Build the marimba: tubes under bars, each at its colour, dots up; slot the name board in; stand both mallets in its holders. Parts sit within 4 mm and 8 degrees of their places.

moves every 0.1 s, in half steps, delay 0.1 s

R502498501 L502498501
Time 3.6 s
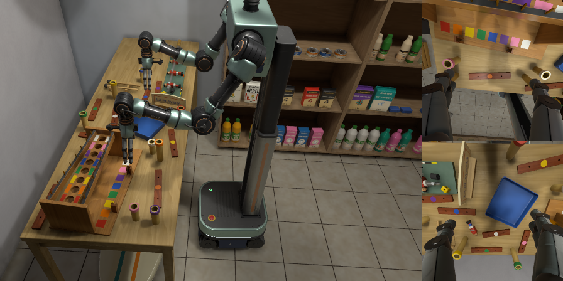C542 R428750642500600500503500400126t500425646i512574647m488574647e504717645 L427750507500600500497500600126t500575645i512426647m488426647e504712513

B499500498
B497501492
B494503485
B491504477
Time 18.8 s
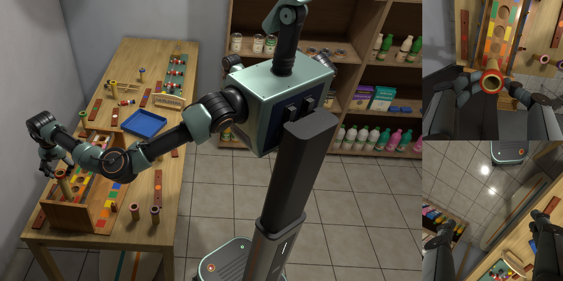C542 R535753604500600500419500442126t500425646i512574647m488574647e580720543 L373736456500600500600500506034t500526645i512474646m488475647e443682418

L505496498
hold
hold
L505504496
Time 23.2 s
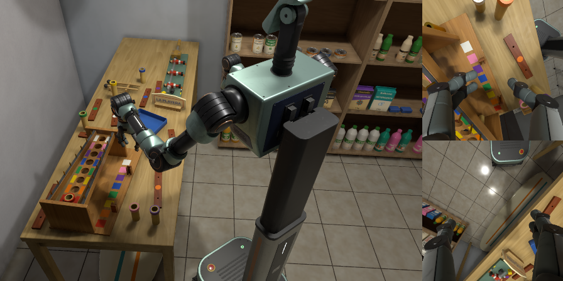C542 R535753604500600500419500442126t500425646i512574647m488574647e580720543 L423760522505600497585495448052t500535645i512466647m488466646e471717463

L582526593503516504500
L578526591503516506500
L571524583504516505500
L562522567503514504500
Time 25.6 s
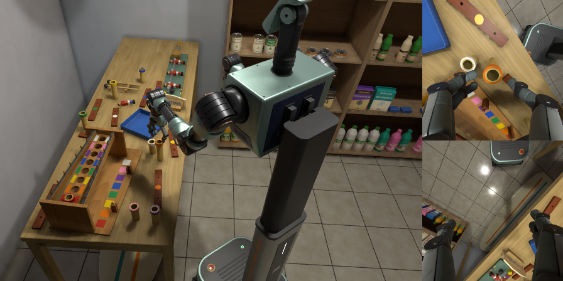C542 R535753604500600500419500442126t500425646i512574647m488574647e580720543 L450774554500600500573500431052t500535645i512466647m488466646e494717487

L503538495t500495500i500505500m500505500
L501528498i500505500
L501516498t500495500i500505500m500505500
L501506498t500495500i500505500m500505500
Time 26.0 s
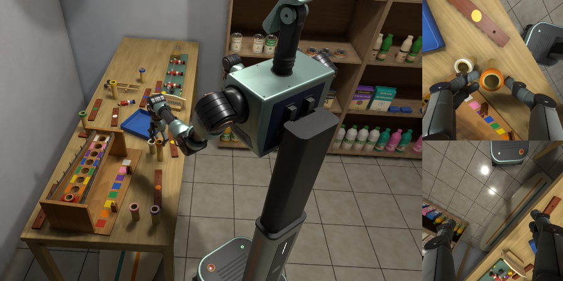C542 R536753604500600500419500442126t500425646i512574647m488574647e580720543 L451781554500600500573500431045t500531645i512470647m488469646e494717486

Lt500495500i500505500m500505500
Lt500495500i500505500m500505500
Lt500501500i500500499m500505500
Lt500498499i500502499m500501499
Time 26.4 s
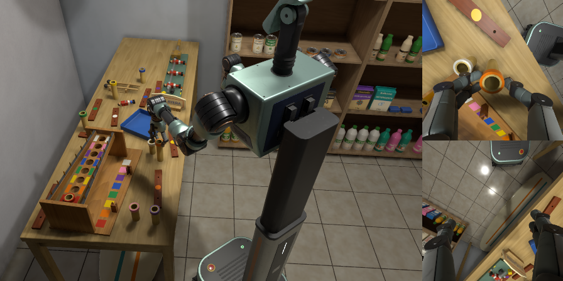C542 R536753604500600500419500442126t500425646i512574647m488574647e580720543 L451782554500600500573500431036t500527646i512474647m488474647e493717486

Lt500493498i500505499m500504499
Lt500488497i500507499m500505499
L501494498t500491498i500506499m500505499
L500478496
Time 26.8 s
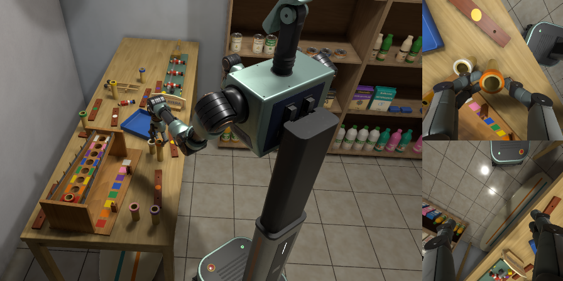C542 R535753604500600500419500442126t500425646i512574647m488574647e580720543 L450782554500600500573500431035t500526645i512474647m488475647e493717486

L496460491i500507498m500506498
L478444477501496498500
L461432459502492496500t500492498i500508498m500507498
L445428441505488496500t500490497i500508498
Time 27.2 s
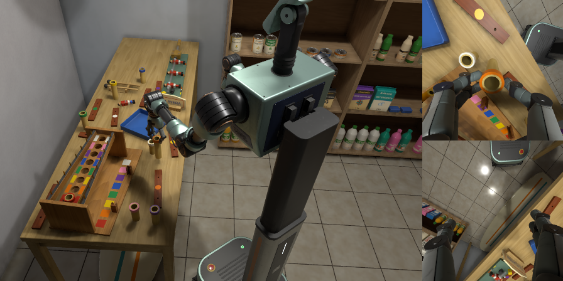C542 R536753604500600500419500442126t500425646i512574647m488574647e580720543 L447773550500600501574500433034t500526645i512474646m488475646e493718485

L435428431506486497500t500489497i500509498m500508498
L429426424509486496500
L431428425509488496500
L431428425508488498500
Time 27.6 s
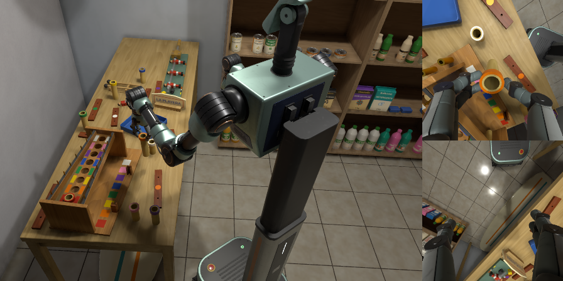C542 R535753604500600500419500442126t500425646i512574647m488574647e580720543 L433758536503600507580502441034t500526645i512474646m488475646e481719473

L434428429508488498500
L434426429505488498500
L434426429504488497500
L434428429503486499500
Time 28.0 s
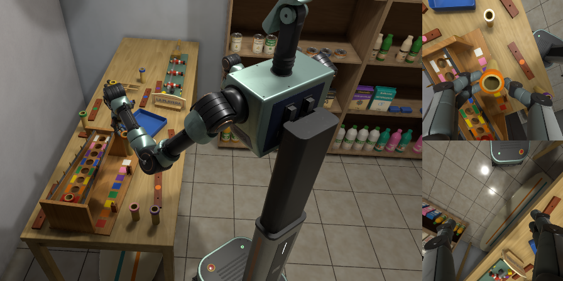C542 R535753604500600500419500442126t500425646i512574647m488574647e580720543 L418742520503599512585503448034t500526645i512474646m488475646e463714456

L433428426500484500500
L433436421497482501500
L430448419495480502500
L423464416493476501500
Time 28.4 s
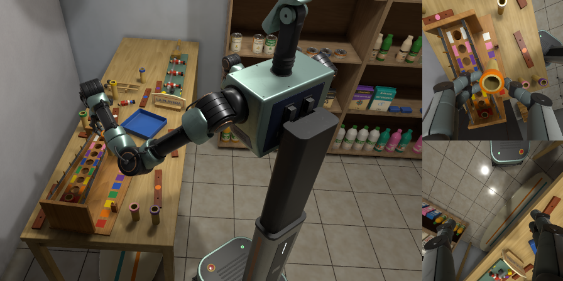C542 R535753604500600500419500442126t500425646i512574647m488574647e580720543 L402728504502599512591503459034t500526645i512474646m488475646e450701442

L423482414490472502500
L425502410488470501500
L429516408488468501500
L440524416491472500500
